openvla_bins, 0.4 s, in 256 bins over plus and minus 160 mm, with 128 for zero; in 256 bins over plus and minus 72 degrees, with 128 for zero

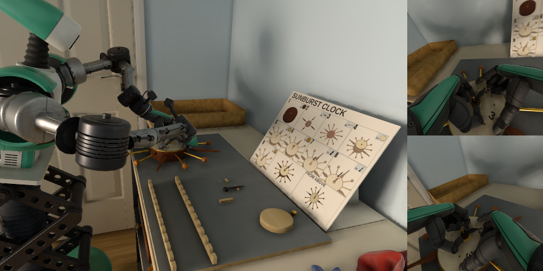R -108 27 1058, -58 44 69, 66 -23 71, 73, tips 16 -13 122, 15 107 123, 7 43 74, -10 40 66, -21 40 60. L -126 20 1074, 28 96 7, -66 25 -71, 13, tips 17 -27 107, 17 -67 108, 6 -43 74, -10 -40 66, -21 -39 60. Base. Camera 457, 3 -94 -34

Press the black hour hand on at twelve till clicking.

128 129 128 128 128 128 154 129 129 128 128 127 129 128 128 128 127 128 127 128 128 128 128 128 128 128 128 128 17 129 124 128 129 132 128 128 128 128 128 128 128 128 128 128 128 128 128
